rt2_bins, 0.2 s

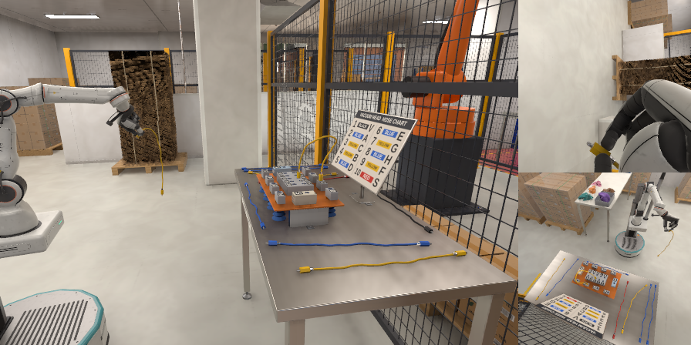R 582 287 1108, 57 34 -75, -51 86 0, 0, tips 25 52 155, 26 80 156, 9 65 89, -14 61 79, -31 60 72. Base. Camera 686 -1471 1368, 29 91 -28, 95 -31 -1

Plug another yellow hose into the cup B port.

0 128 128 141 128 128 128 255 128 128 128 128 128 128 128 128 128 128 128 128 128 128 128 128 128 128
